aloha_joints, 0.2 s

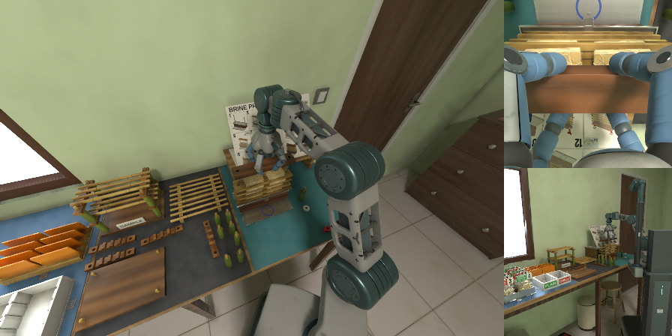R joints -3 -52 25 64 1 91 -37, 474 358 245, 0 0 -100, -2 100 0, 69, tips 0 -43 156, 43 0 157, 0 45 157, -45 0 157. Torso joints 595. Base. Head 25 45. Camera 14 198 707, 64 30 -71, 42 -91 0
[-0.046, -0.909, 0.435, 1.123, 0.012, 1.583, -0.646, 0.43, 0.000, -0.043, 0.156, 0.043, 0.000, 0.157, 0.000, 0.045, 0.157, -0.045, 0.000, 0.157, 0.595, 0.000, 0.000, 0.000, 0.437, 0.784]

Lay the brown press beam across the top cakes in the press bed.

[-0.083, -0.862, 0.406, 1.206, 0.001, 1.529, -0.645, 0.34, 0.000, -0.020, 0.148, 0.007, 0.001, 0.142, -0.002, 0.007, 0.141, -0.007, 0.001, 0.141, 0.595, 0.000, 0.000, 0.000, 0.437, 0.784]
